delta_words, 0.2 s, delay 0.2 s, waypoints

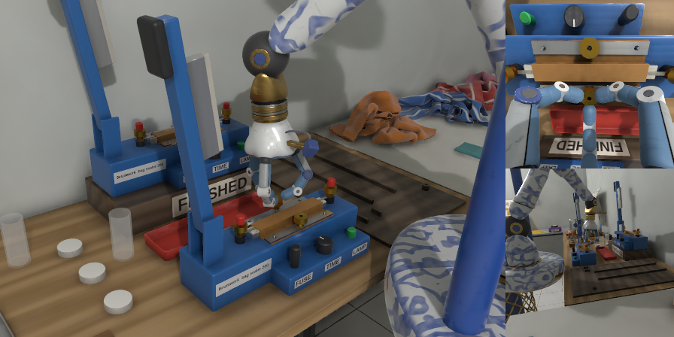R 53 434 779, 11 99 -8, -98 9 -19, 17, tips 0 -17 132, 15 7 132, -14 7 132. Base. Camera 528, 1 43 90, 100 -3 0

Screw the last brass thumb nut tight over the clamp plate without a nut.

R down 2 tipaway 0 open 5t500497500i503501500m498501499 B500500500
